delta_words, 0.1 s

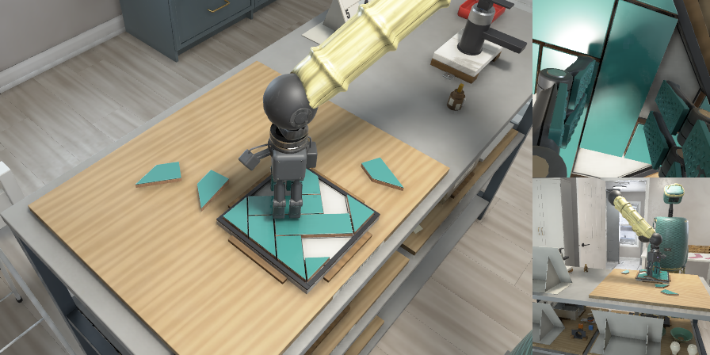R 49 750 625, 1 100 0, -5 0 100, 56. Base. Camera 1675, 1 74 67, 100 -2 0

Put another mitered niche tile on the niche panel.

R left 11 up 13 away 5 ccw 4 B500500500
